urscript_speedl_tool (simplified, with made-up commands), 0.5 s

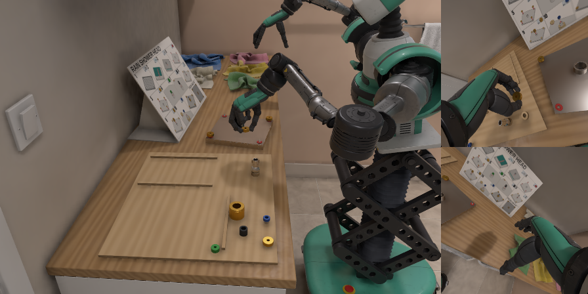R 190 386 1501, 0 100 0, -100 0 10, 96, tips 15 -12 123, 21 106 124, 4 106 125, -13 107 122, -28 104 102. L 62 515 1036, 0 100 1, 100 0 -1, 17, tips 15 -30 124, 24 -62 125, 6 -62 125, -10 -43 56, -22 -42 51. Base. Camera 625, -1 49 87, 100 3 0

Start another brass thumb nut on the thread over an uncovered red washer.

right: speedl(in_tool([0.000, 0.000, 0.000, 0.00, 0.00, 0.00]), a=5)
right: rq_move(0)
right: set_thumb([0.000, 0.000, 0.000])
right: set_index([0.000, 0.000, 0.000])
right: set_middle([0.000, 0.000, 0.000])
right: set_ring([0.000, 0.000, 0.000])
right: set_little([0.000, 0.000, 0.000])
left: speedl(in_tool([0.088, 0.097, 0.100, 0.01, -0.01, -0.43]), a=5)
left: rq_move(249)
left: set_thumb([0.000, 0.000, 0.000])
left: set_index([0.000, 0.000, 0.000])
left: set_middle([0.000, 0.000, 0.000])
left: set_ring([0.000, 0.000, 0.000])
left: set_little([0.000, 0.000, 0.000])
set_base([0.000, 0.000, 0.000])
